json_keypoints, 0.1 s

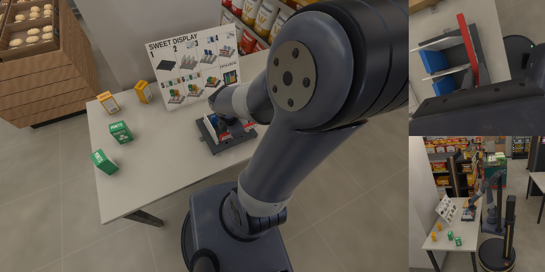R 348 -34 939, 9 -32 -94, -96 -27 0, 11. Base. Head -9 58. Camera 7 143 1505, 52 -8 -85, -16 -99 0
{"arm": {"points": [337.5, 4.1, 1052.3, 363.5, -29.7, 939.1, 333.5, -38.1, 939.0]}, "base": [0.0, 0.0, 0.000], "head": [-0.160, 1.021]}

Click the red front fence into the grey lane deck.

{"arm": {"points": [328.0, 13.2, 1030.4, 348.8, -21.1, 916.8, 329.6, -26.5, 916.7]}, "head": [-0.162, 1.019]}
